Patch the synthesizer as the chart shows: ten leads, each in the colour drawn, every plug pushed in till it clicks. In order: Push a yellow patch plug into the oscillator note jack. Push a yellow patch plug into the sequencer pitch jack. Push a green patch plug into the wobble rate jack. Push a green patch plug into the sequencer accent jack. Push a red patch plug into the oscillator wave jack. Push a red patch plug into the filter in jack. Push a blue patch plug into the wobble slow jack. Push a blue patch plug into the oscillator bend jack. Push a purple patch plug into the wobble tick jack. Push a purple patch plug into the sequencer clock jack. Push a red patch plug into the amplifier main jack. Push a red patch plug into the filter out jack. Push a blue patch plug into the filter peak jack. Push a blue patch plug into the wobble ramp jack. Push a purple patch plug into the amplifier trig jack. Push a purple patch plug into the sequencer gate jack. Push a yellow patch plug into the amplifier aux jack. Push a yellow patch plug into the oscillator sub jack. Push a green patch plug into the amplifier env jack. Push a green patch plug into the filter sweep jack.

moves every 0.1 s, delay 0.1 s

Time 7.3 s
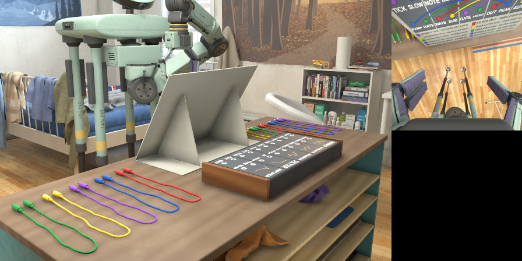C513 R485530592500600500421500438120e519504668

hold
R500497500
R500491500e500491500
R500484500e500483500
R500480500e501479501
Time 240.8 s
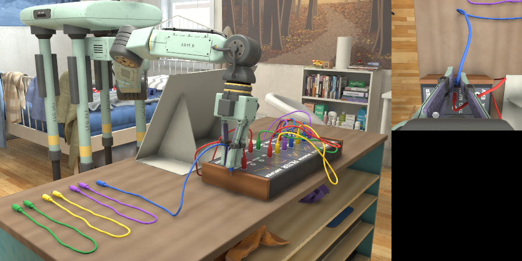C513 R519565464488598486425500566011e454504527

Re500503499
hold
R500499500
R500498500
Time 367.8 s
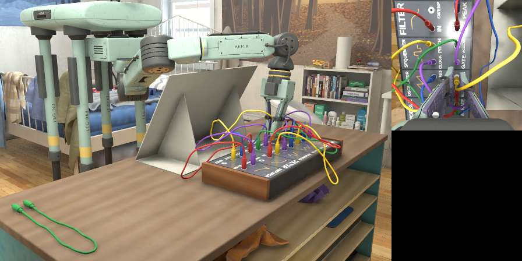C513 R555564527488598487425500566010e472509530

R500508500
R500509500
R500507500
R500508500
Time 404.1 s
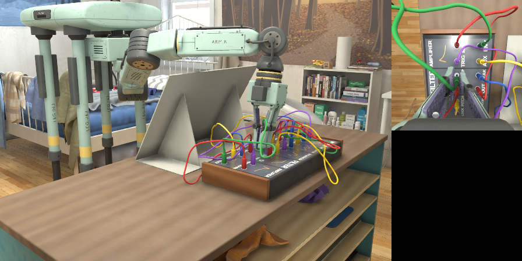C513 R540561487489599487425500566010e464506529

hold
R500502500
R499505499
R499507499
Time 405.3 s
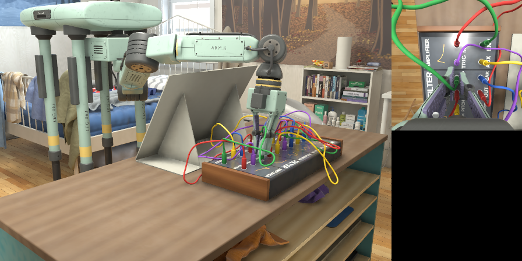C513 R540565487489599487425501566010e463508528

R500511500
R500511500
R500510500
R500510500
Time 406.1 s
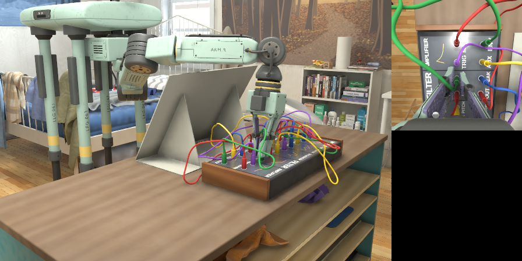C513 R540567487490599487425501566010e463509527

hold
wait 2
R500505499
R500507499501500501531
hold
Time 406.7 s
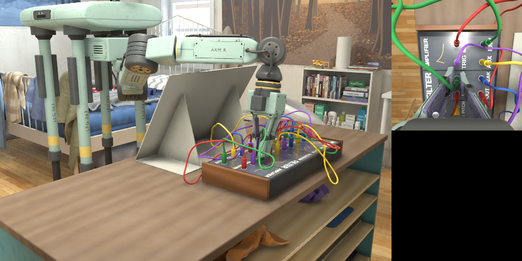C513 R540567487489599487425500566011e463509527

R500505500
hold
hold
hold
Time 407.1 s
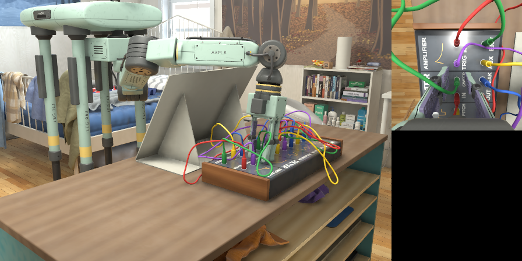C513 R540568487489599488425500567039e463510527

R499498499
R497490497
R495480494
R496464494
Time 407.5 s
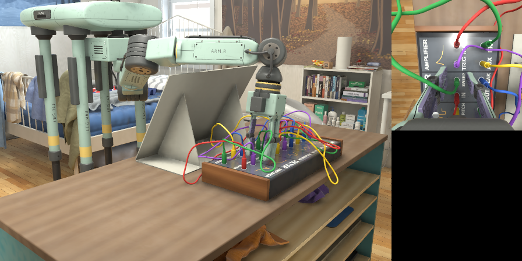C513 R539566486489599488425500566041e463509527

R498451497e507480511
R502444501e512478514
R502447502e514481514
R502458502e513486512
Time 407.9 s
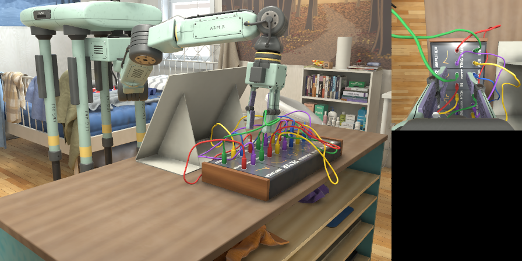C513 R539546485489599488425500566041e465503531

R501470501
R501484500
hold
hold
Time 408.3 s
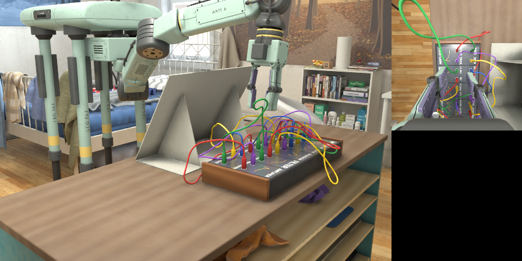C513 R539536485489599488425500566041e469498535

hold
hold
hold
hold
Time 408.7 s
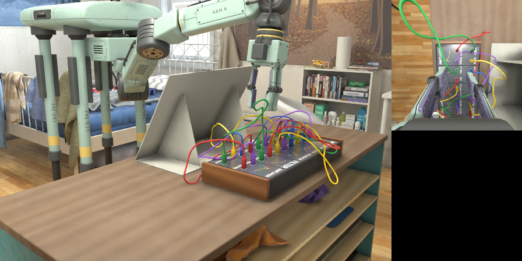C513 R539536485489599488425500566041e469499535

hold
hold
R501491500502499493500
R502482500505499487500
R501475499506500483500
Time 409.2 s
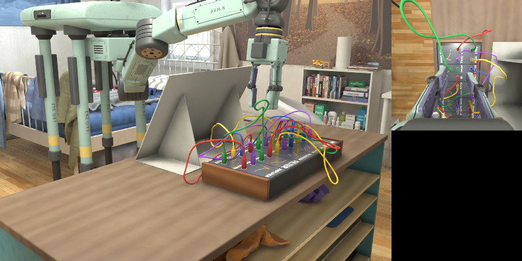C513 R540534485494599489425503566041e468498534

R502477499506500484500
R502486499504500489500
hold
hold
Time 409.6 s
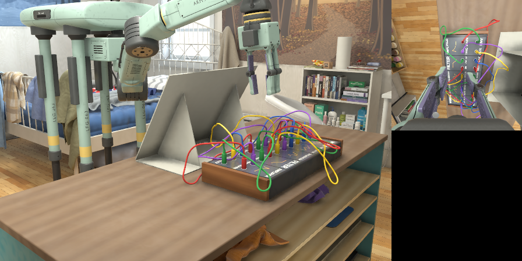C513 R540526485513599496426512566041e461497533

R500500500
hold
hold
hold
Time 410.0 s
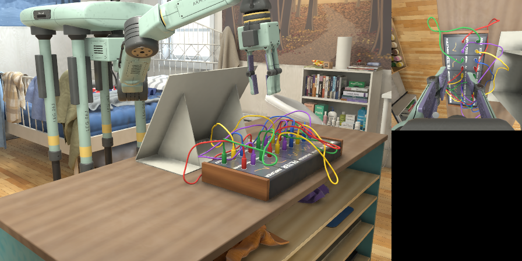C513 R540526485513599496426512566041e461497532

hold
hold
hold
hold
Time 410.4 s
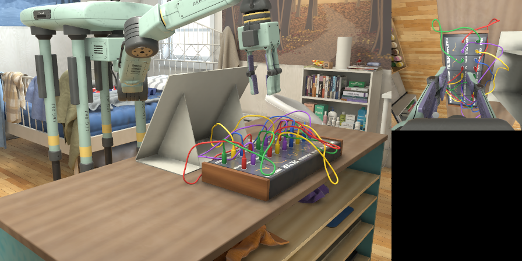C513 R540526485513599496426512566041e461497532

hold
R493496506498490498540e484505493
R485491513496480497540e467505491
R476486519494471495540
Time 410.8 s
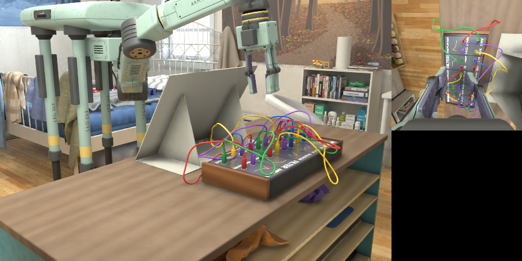C513 R539525487515599496421514559043e459498532

R473483524493466494540
R474484523493468495540
R479487518495474496540
R488493511498485498540e482500501
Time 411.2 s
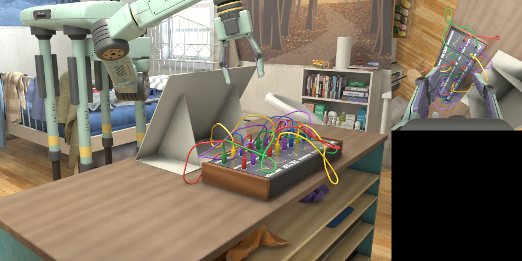C513 R528519495524597493405525519074e440499529

R496498504500494499540
R500500501501499500533
hold
hold
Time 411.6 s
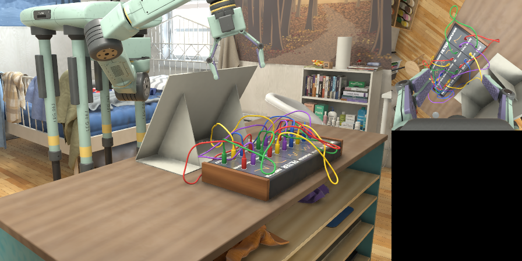C513 R527518497526596495404527510109e435499529

hold
hold
hold
hold
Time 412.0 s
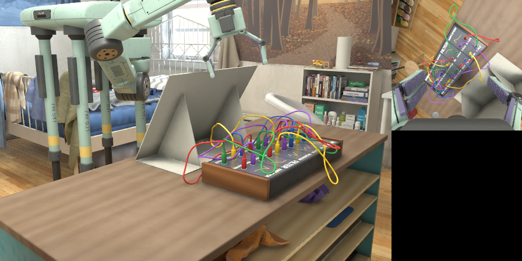C513 R527518497526596495404526511120e435499529

hold
hold
hold
hold
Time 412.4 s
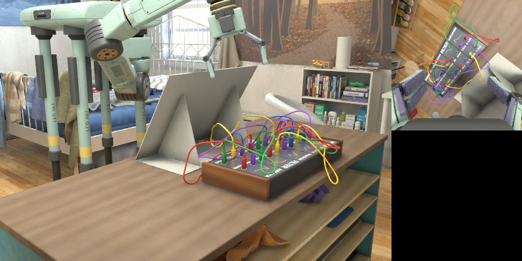C513 R527518497526596495404526511120e435499529

hold
hold
hold
hold
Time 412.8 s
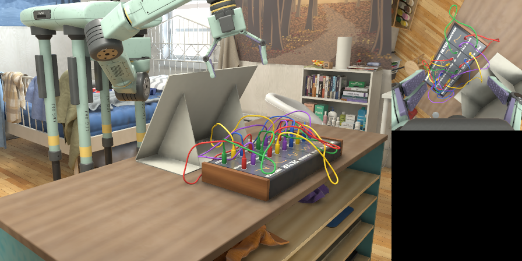C513 R527518497526596495404526511120e435499529

done
